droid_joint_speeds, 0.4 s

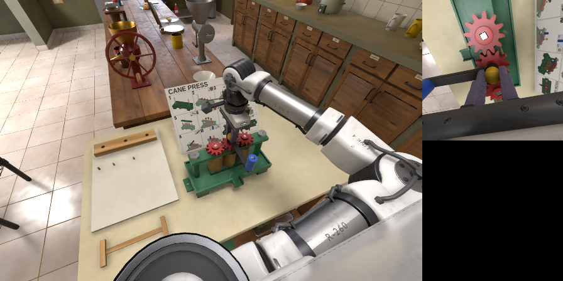R joints 92 94 -82 114 -83 95 -68, 610 -251 228, 1 0 -100, 100 1 1, 22. Torso joints 677. Base. Head -22 49. Camera 242 -29 686, 61 -25 -75, -37 -93 0

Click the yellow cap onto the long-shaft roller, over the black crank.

[0.00, -0.03, -0.05, 0.00, -0.05, -0.03, 0.00, 1.00, -0.001, 0.000, 0.000, 0.000, 0.00, 0.00]
